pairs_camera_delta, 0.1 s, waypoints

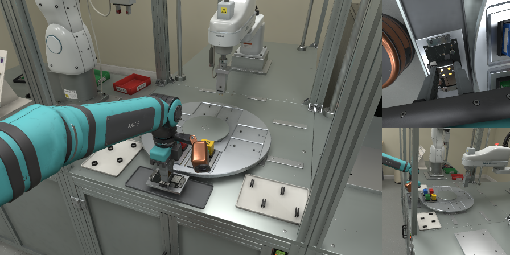R -74 143 873, 0 84 54, 36 -50 79, 27. Base. Camera 647, 0 -84 -54

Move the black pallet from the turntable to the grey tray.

position x=+1 y=+11 z=+7 rotation rx=+0.2 ry=+0.1 rz=-0.1 grip=-11
